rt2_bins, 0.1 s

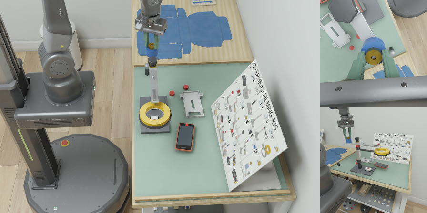R 424 62 302, 1 0 -100, -92 40 0, 29. Base. Camera 411 -1125 1285, 2 66 -75, 100 -4 -1

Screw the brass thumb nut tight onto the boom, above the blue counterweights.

0 128 128 128 128 128 85 255 128 128 128
